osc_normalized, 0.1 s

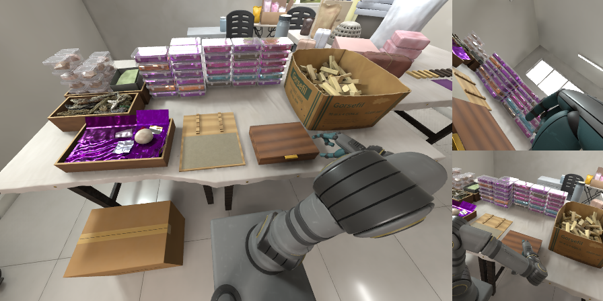R 298 -209 139, 57 30 -77, 68 36 64, 37, tips 13 5 104, 13 73 106, 5 36 63. Base. Camera 14 148 525, 62 -9 -78, -14 -99 0

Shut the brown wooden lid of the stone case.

done
